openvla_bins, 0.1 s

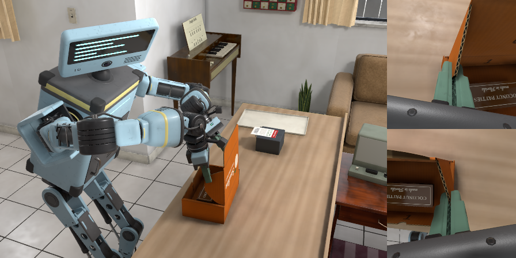R 49 164 1280, 26 86 43, -6 46 -89, 2. L 125 76 1501, 63 78 -3, -55 41 -73, 2. Base. Camera 935, -2 -88 -47

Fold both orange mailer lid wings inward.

128 127 131 129 142 135 8 126 129 126 128 114 120 8 128 128 128
